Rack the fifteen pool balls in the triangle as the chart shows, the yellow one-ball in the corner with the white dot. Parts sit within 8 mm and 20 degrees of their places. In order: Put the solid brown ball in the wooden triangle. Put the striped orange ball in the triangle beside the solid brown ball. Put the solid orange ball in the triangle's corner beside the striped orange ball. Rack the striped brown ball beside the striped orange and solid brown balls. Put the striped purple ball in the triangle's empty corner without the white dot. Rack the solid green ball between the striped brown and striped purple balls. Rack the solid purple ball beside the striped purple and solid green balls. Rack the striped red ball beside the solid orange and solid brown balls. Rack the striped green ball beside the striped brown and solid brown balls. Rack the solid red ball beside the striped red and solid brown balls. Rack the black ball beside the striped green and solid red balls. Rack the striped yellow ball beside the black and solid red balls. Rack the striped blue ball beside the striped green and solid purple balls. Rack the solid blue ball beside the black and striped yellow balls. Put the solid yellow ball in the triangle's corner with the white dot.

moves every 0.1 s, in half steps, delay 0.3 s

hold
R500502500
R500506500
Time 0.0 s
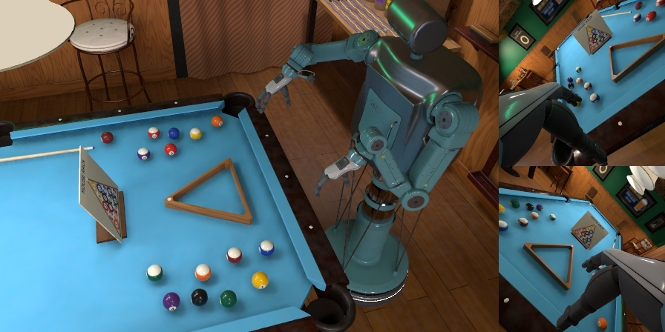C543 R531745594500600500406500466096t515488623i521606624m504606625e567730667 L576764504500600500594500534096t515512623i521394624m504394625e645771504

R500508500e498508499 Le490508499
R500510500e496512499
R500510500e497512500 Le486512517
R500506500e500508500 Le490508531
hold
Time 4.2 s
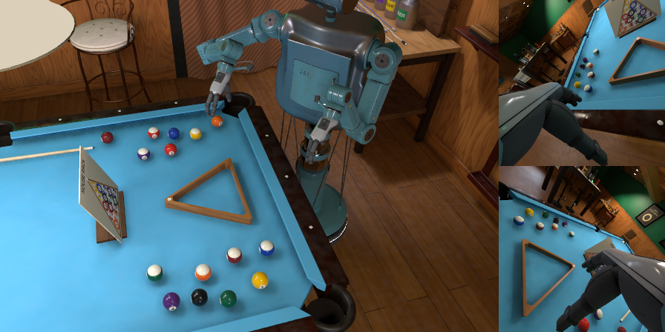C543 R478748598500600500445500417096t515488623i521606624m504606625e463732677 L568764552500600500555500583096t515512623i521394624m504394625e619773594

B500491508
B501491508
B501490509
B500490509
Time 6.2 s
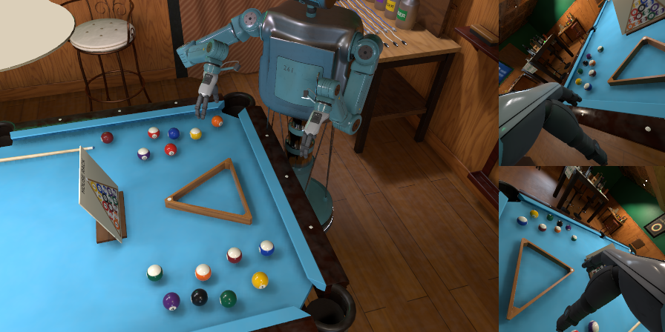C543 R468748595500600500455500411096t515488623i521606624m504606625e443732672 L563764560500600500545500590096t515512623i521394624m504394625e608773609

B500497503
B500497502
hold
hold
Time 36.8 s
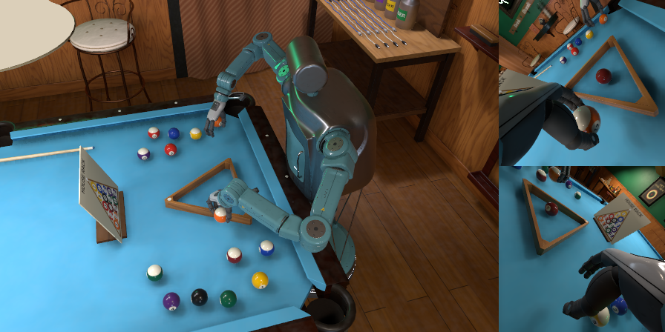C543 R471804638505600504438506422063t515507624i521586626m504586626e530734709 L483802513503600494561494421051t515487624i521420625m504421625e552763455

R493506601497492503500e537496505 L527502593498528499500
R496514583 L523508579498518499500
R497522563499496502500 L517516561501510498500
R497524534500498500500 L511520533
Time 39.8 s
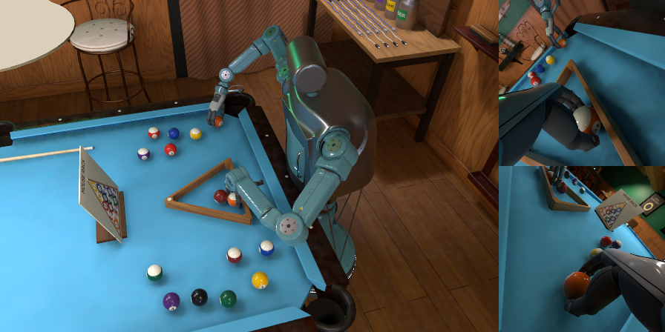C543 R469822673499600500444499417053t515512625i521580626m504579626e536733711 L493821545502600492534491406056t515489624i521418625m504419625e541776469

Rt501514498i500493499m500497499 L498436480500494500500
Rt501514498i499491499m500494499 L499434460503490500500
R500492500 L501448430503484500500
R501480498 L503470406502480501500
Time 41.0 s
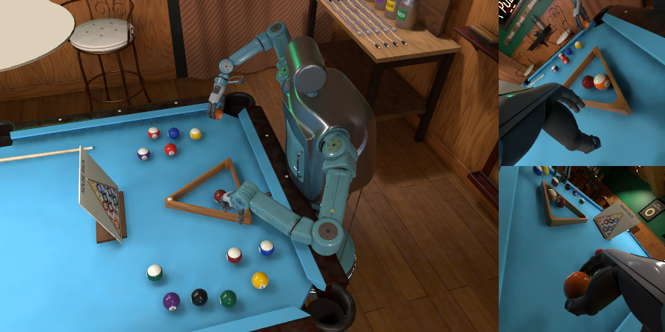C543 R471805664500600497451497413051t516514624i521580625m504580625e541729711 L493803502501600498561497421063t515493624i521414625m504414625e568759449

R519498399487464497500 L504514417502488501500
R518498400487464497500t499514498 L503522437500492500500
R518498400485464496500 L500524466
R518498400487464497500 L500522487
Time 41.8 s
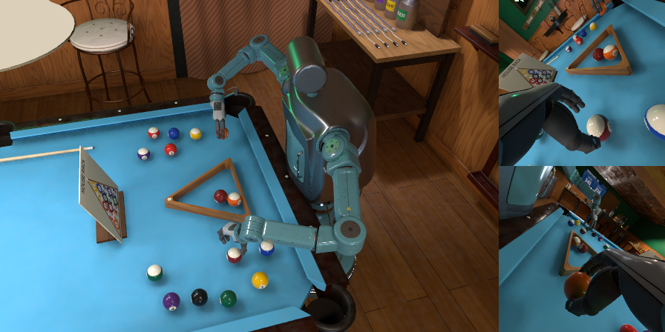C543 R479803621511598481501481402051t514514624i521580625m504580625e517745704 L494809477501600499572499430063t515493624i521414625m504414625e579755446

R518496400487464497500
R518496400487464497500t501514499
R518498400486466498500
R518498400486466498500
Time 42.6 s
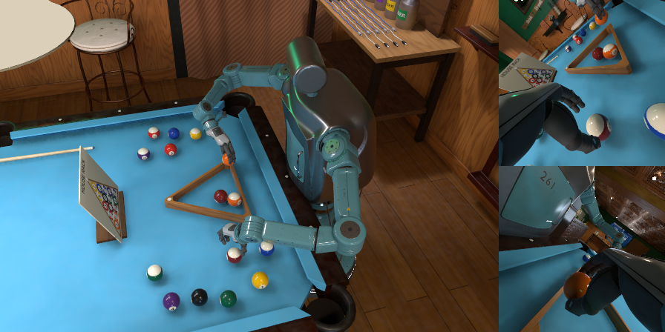C543 R487802578528592473548462421051t514513624i521580625m504579625e488764673 L494809477501600499572499430063t515493624i521414625m504414625e579755446

R519498399486464498500e476518373
R519498399486466498500e487510366
R518498398488470498500e498504365
R518500400491476498500e508498369
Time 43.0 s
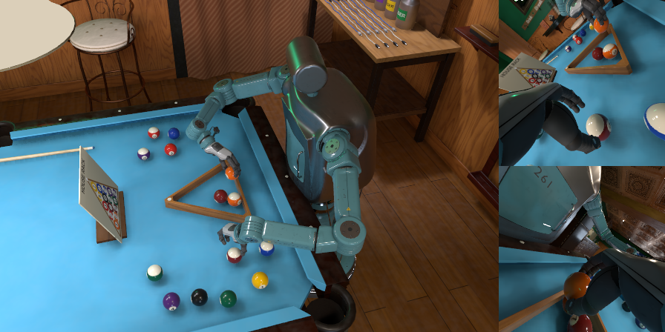C543 R491802556537589473566454440051t514513624i521580625m504579625e481769647 L494809477501600499572499430063t515493624i521414625m504414625e579755446

R515510413494486501500e515496392
R512516432497494500500
R508520462t502514498
R503520484
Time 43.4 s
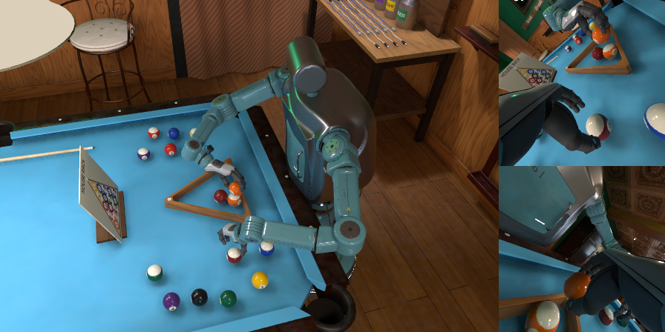C543 R495802536544586475574450456051t514513624i521580625m504579625e482769620 L494809477501600499572499430063t515493624i521414625m504414625e579755446

R500512497
hold
hold
hold
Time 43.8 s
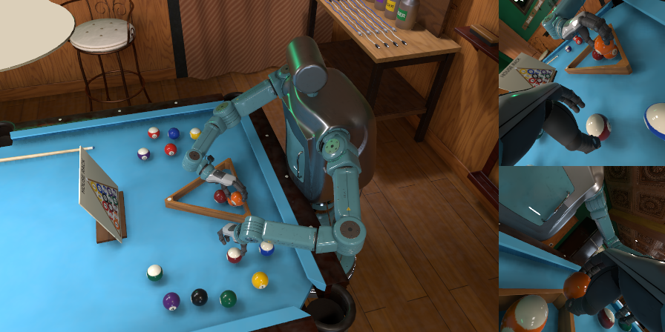C543 R496806531544586475575449457051t516513624i521580625m504579625e484770613 L494809477501600499572499430063t515493624i521414625m504414625e579755446

R499512502 L500510500
R497526500500500503500 L500522500
R497544500 L500536500502502501500
R499554502 L500542500e499508502
R499552502 L499540502
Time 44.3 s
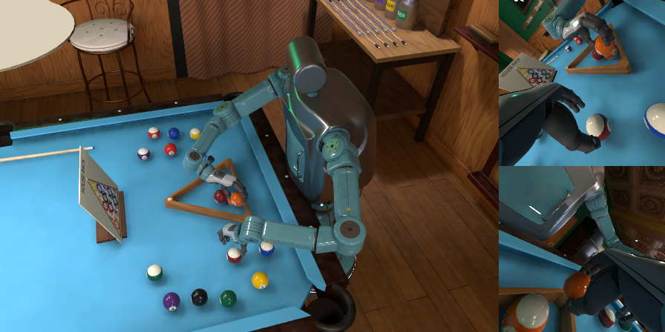C543 R496808531544586475575450457051t516513624i521580625m504579625e485771613 L494811477501600499572499430063t515493624i521414625m504414625e579756446

R499542502 L499532502
R500528500e506502487 L502524501
R500518500e501496493 L501514498
L500506500
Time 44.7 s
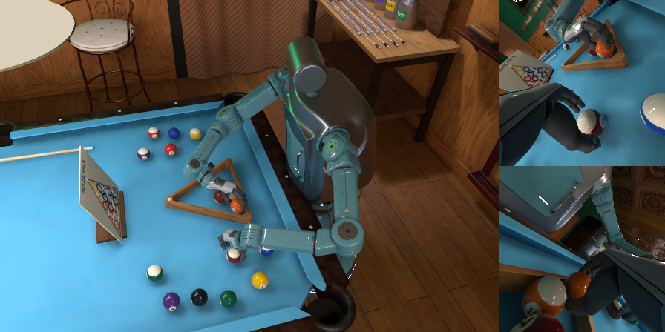C543 R496818531543587475575450457051t516513624i521580625m504579625e488775610 L494819477500600500571500430063t515493624i521414625m504414625e578758447

hold
hold
hold
R500500500t500507500i500496500m500497500 L500500497t500494500i500505500m500505500
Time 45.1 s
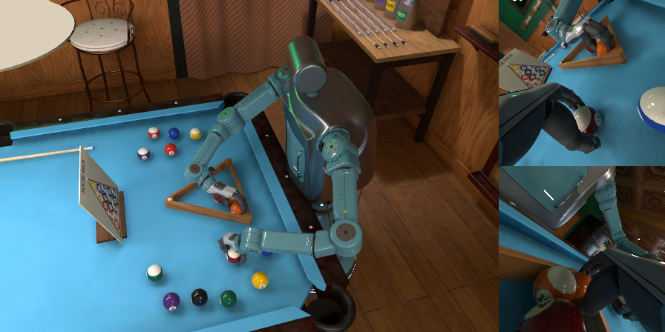C543 R496822531543587475575450457051t516513624i521580625m504579625e488774609 L494822477500600500571500430063t515493624i521414625m504414625e578759447

Rt499500500i500499500m500499500 L500502497
Rt500499500i500501500m500501500 Lt500494500i500505500m500505500
R500498500t500499500i500502500m500502500 Lt500495500i500505500m500505500
R497490500t500499500i500503500m500503500 Lt500501500i499500500m500505500
R495480503t500498500i500503500m500503500 Lt500499500i500501500m500501500
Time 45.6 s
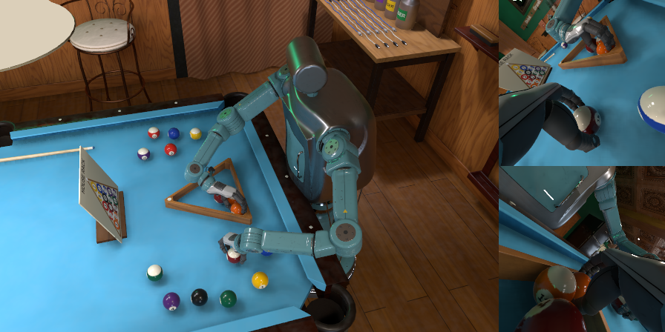C543 R496822531543587475575450457053t515512625i521580625m504579626e488774609 L494822477500600500571500430055t515488624i521418625m504419625e578759447

R489464507t500496500i500504500m500505500 Lt500493500i500504500
R483448511500502500500t500497500 Lt501486499i500507499m500502499
R469438524501510498500 Lt501485499i500508499m500504499
R455436538503520500500e465474573 Lt501486498i500509499m501505499
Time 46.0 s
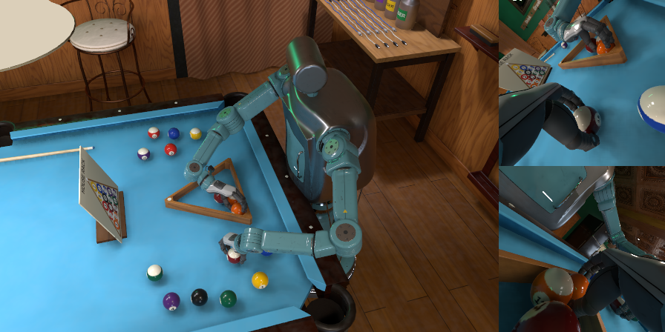C543 R495819531543587475575450457058t515510625i521583625m504583626e487773611 L494822477500600500571500430054t515489624i521419625m504421626e578759447

R446450546503530500500 L499496502i500510499m501506499
R442470551504536501500 L500488500
R442486553506538499500 L500476500i499510499
R441494555504540498500 L500466500
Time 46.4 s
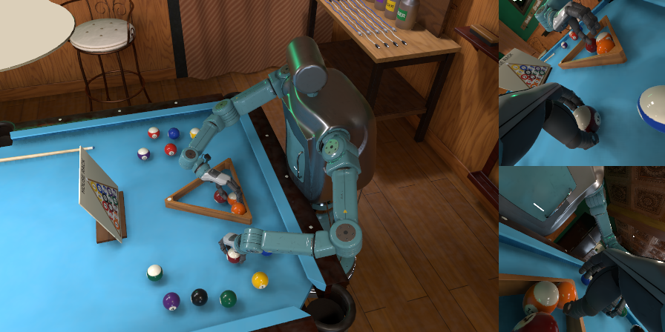C543 R487806537540587472571451448063t515508625i521586625m504586625e480768625 L494822477500600500571500430051t515486624i522420625m504421625e578759447

R441500555504540498500 L499454504
R439500554504538501500e504488576 L500446513498498499500
R441498552504538501500e506484570 L497442531497496495500
R441498552504538501500e510486566 L495446550494496492500
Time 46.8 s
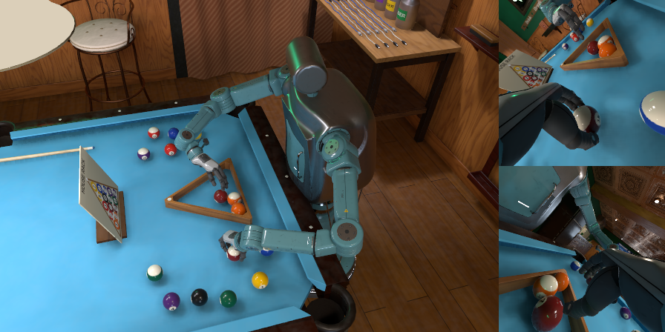C543 R474803548531588465552453429063t515508625i521586625m504586625e480768643 L494816477500600500571500430051t515487624i521420625m504421625e578756447

R442500553506538499500e513488563 L492460569492496491500
R441498552506540499500e514488558 L493476580492496491500
R441498552504540501500e515486554 L493488586493494489500
R441498552504538501500e516484550 L492496587492494488500
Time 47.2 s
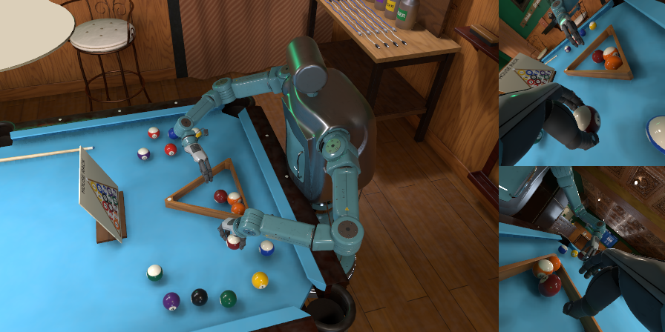C543 R461803559520590461530456415063t515508625i521586625m504586625e481765657 L493805485504600496573495432051t515487624i521420625m504421625e574755447

R442500553504538501500e514482546 L491498589491494489500
R441498552504538501500 L491498589492496491500
R441498552504540501500 L492496587492496491500
R441498552506540499500 L493496586492494488500
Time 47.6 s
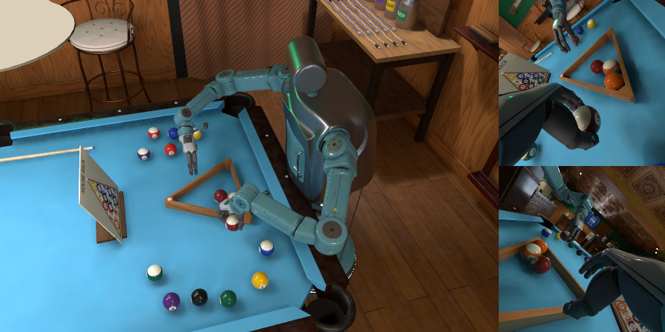C543 R448803571508591460505459409063t515508625i521586625m504586625e485762668 L492803503512599490574485435051t515487624i521420625m504421625e560760451

R441498552506538499500 L492498587492494488500
R441498552504538501500 L491498586492494491500e417504558
R442500551504540501500 L492498587492496491500e420500564
R440498549504540501500 L492496587491496489500e424498569
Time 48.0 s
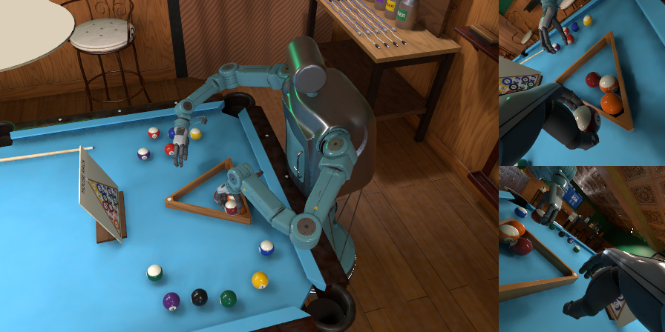C543 R435802582497593463478463410063t515508625i521586625m504586625e487758675 L491802521520597485575475439051t515487624i521420625m504421625e542764461

R439498551504538501500 L492498587491494489500
R441498552504538501500e498468506 L492500584492494491500
R441498552506540499500 L494502579494496492500
R439498551506540499500 L496504570497498495500
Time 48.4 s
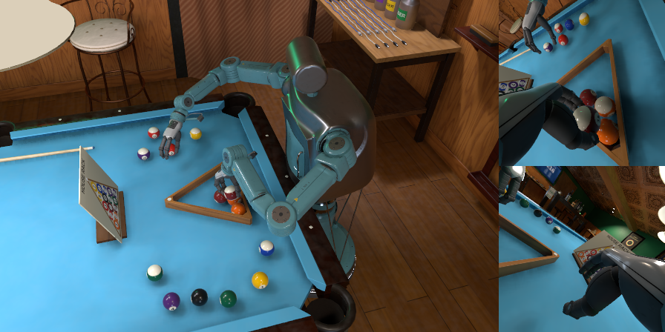C543 R422802593486594468453465419063t515508625i521586625m504586625e488753678 L489802539528594479575465444051t515487624i521420625m504421625e526763475

R435500553504538501500 L496512554
R430502556504534501500 L495518537500500500500
R434508551504524501500 L497518519500500500500
R443514541503512500500 L499514507
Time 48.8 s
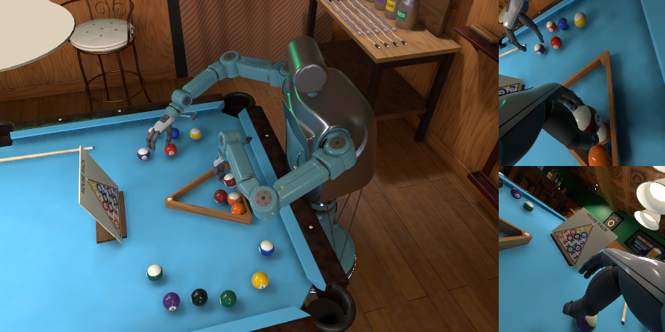C543 R409802604478595476432468434063t515508625i521586625m504586625e487747678 L488803555534591476574458448051t515487624i521420625m504421625e517764489

R462520523500506500500 L500508500
R481520507
R494512501
R498506499
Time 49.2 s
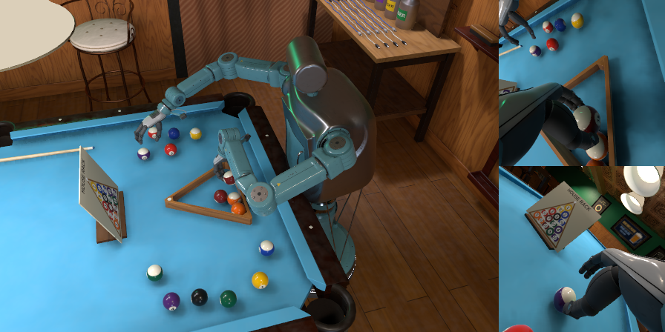C543 R396804614475595482423469444063t515508625i521586625m504586625e485750674 L488806559534591476575458448051t515487624i521420625m504421625e517765492

hold
R500500500
R500500500 L500502500
R497510500 L502512501
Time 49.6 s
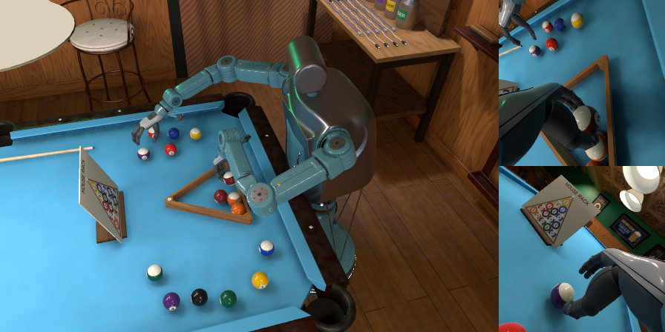C543 R394807615475595482423469445063t515508625i521586625m504586625e484751673 L488807559534591476575458448051t515487624i521420625m504421625e517765491

R494526498 L502526501498500499500
R491544492 L500542500
R486554491502500501500 L500552500
R486550491 L500550500
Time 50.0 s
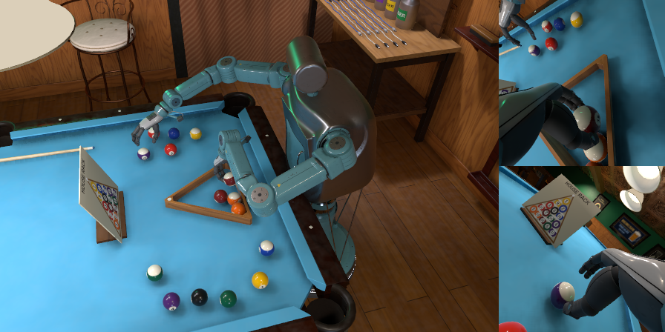C543 R394809615475595482423469445063t515508625i521586625m504586625e484752672 L488809559534591476574458448051t515487624i521420625m504421625e518767492

R489540491 L500540500
R494528495 L500528500
R495518496 L500516500
L500506500
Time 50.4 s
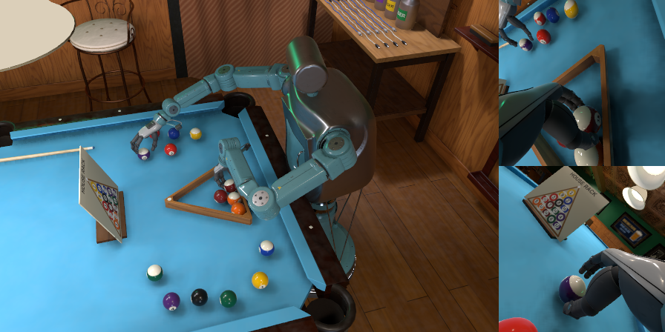C543 R391819613475595482423469444063t515508625i521586625m504586625e483760665 L488820559535591475574457448051t515487624i521420625m504421625e520772492

R500502500 Lt502486498i499509499m500505499
hold
hold
R498504499t500503500i500497500m500497500 L500500500t501489499i500507499m500503499
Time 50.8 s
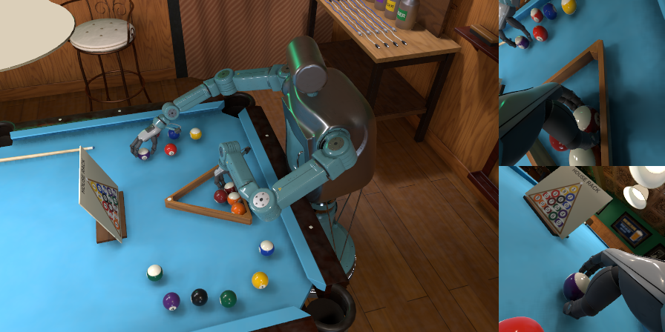C543 R391821612475595482423469444063t515508625i521586625m504586625e483761663 L488822559535591475574458448051t516487624i521420625m504421625e520773492

R498506499t500505500i500495500m500495500 Lt500496500i500502500m500501500
Ri500495500m500495500 Lt500501500i500499500m500499500
Rt500504500i500495500m500495500 L500498500t500501500i500499500m500499500
Rt500504500i500495500m500495500 L499492502t500502500i500498500m500498500
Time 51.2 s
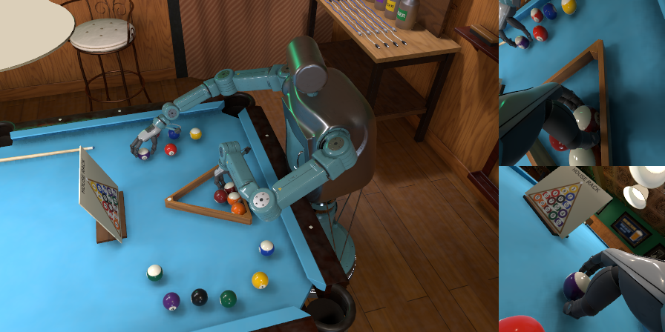C543 R390822612475595482423469444059t515510625i521583625m504584626e483762663 L488822559535591476574458448052t516487624i521420625m504421625e520773492

Rt500499500i501500500m500495500 L497482503t500502500i500498500m500497500
Rt500503500i500499500m500499500 L495468503t499505500i500495500m500495500
Rt500509499i500496500m500499499 L492452501t499504500i500497500
Rt500515499i499492500m500497499 L487438487t499502500
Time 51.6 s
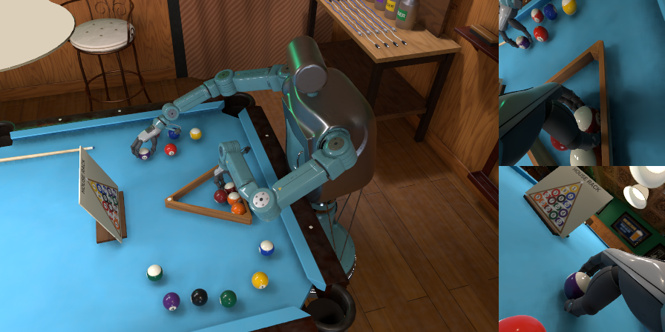C543 R390822612474595482423469445053t515511625i521580625m504579626e483762663 L488820559535591475574458448057t516489624i521417625m504419625e520772492

R500498500i499492499 L489432467502500501500e495460472
R500490500t501514499i500490499m501494499e496488505 L491446435503498503500
R500480500e495480509 L498466409503498505500
R500462500t501514498e497472513 L502484395503500505500
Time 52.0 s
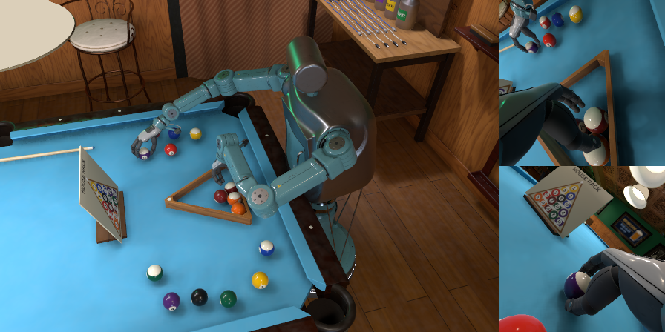C543 R390822612475595482423469445051t515513625i521580626m504580625e483762663 L486808556534591476575458448063t516492624i521414625m504415625e518766490

R505444497501500498500e495460519 L503494393503500505500
R522430492505498494500e498440530 L503498393503500505500
R543430486507498488500e503432534 L503500393503500505500
R568444478513498482500 L503500393503500505500
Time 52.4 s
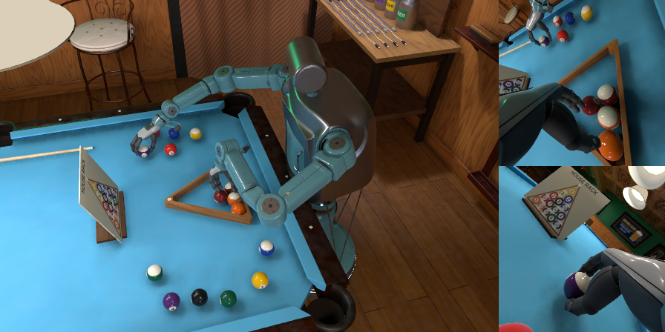C543 R391815612475595483423469444051t515513625i522579626m504579625e482756666 L485803536530593479577463447063t515492624i521414625m504415625e528763473

R591466472516498477500 L505498395503500505500
R601486470518498476500 L505500392505500504500
R602494468518498476500 L502500392503500505500
R602496465519498474500 L503498393503500505500
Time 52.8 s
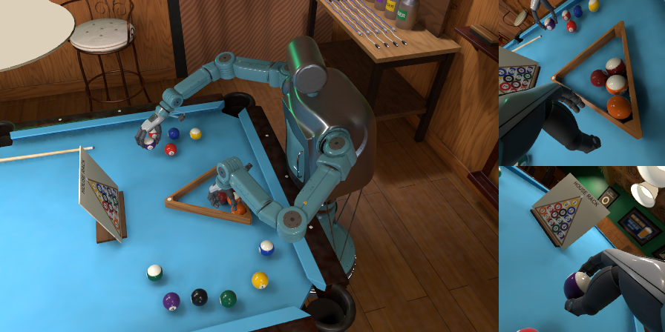C543 R405804608486599491421483441051t515513624i522579626m504579625e483743673 L486803513526595482578468446063t515492624i521414625m504415625e543761459

R605498465519496474500e497474495 L503498393503498505500
R605498465519496474500e492474485 L503498393503498505500
R603498464519498474500e490478481 L503498393503500505500
R603496464519498474500e488480474 L503498393503500505500
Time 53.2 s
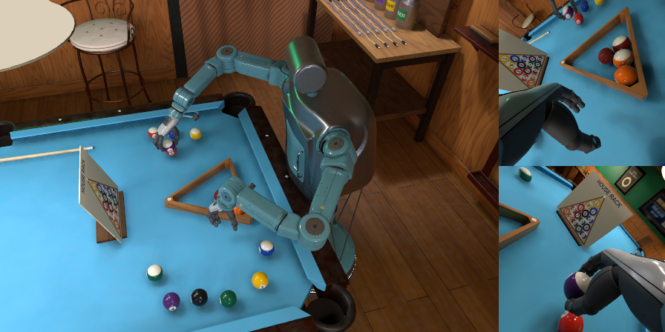C543 R427803602503600504421505439051t515513624i522579626m504579625e484738674 L486803490523596485579473446063t515492624i521414625m504415625e557758451

R605498465519496474500e486484470 L503500393503500505500
R605498465517496473500e484486463 L505500395503500505500
R602500465519498474500e482488456 L505500395503500505500
R602500465518498476500e481492451 L504500396501500506500
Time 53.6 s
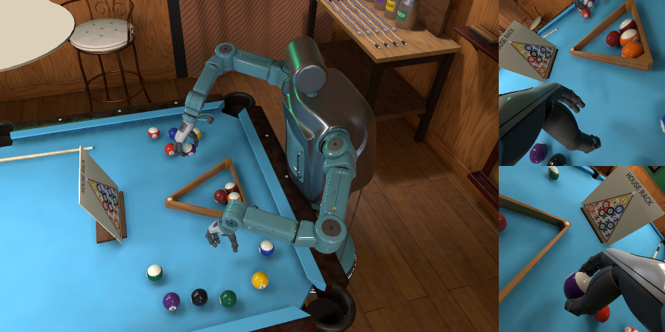C543 R449802595520596518425527440051t515513624i522579626m504579625e481734669 L487803468519597488580478445063t515492624i521414625m504415625e566755448

R598502467515496479500e483496452 L504502399502500504500
R583508473510498485500e488496461 L504510417500500503500
R564516480 L503518437
R540520489501500496500t502514499i499491499m500494499 L504520464
